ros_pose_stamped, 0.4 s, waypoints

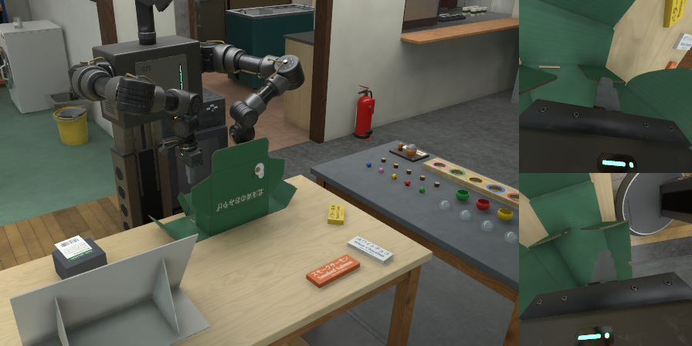R 373 -65 140, 1 4 -100, -100 9 0, 0. L 506 140 91, 51 -4 -86, 85 -8 52, 0. Base. Camera 1660 -911 916, -66 60 -44, 67 74 0
right_pose: {position: {x: 0.3729, y: -0.0654, z: 0.1400}, orientation: {x: -0.674, y: 0.739, z: 0.011, w: 0.015}}
right_gripper: {position: 0.0000}
left_pose: {position: {x: 0.5059, y: 0.1397, z: 0.0909}, orientation: {x: 0.711, y: 0.650, z: 0.181, w: 0.197}}
left_gripper: {position: 0.0000}
base: {forward: 0.0000, left: 0.0000, turn_left: 0.000}

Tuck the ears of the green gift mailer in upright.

right_pose: {position: {x: 0.3071, y: -0.0950, z: 0.1062}, orientation: {x: -0.673, y: 0.739, z: 0.001, w: 0.001}}
left_pose: {position: {x: 0.5074, y: 0.1405, z: 0.0864}, orientation: {x: 0.711, y: 0.651, z: 0.182, w: 0.195}}
